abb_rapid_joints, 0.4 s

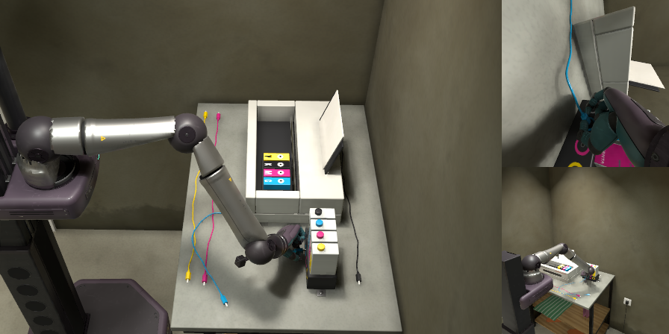R joints -5 92 -40 61 -60 -68 -3, 713 -38 32, 64 -1 -77, 2 100 0, 3, tips 18 34 106, 19 57 108, 6 46 63, -10 44 55, -22 42 51. Torso joints 837. Base. Camera 556 -1031 1448, 1 69 -73, 100 -1 0
MoveAbsJ [-5.1,91.7,-39.7,61.0,-59.7,-67.5,-2.9], vmax, fine, tool0;
g_MoveTo 2.7;
Set_thumb [18.1,33.8,106.5];
Set_index [19.5,57.4,107.7];
Set_middle [6.2,45.7,62.6];
Set_ring [-9.9,43.6,55.4];
Set_little [-21.9,41.6,50.6];
Set_torso [837.3];
Set_base [0.0,0.0,0.0];

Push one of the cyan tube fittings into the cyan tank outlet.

MoveAbsJ [-5.1,91.3,-37.4,64.4,-53.3,-67.8,-12.8], vmax, fine, tool0;
g_MoveTo 0.0;
Set_thumb [17.1,37.8,104.5];
Set_index [19.5,52.3,104.7];
Set_middle [6.2,45.7,62.7];
Set_ring [-10.5,43.4,54.9];
Set_little [-21.5,41.6,50.8];
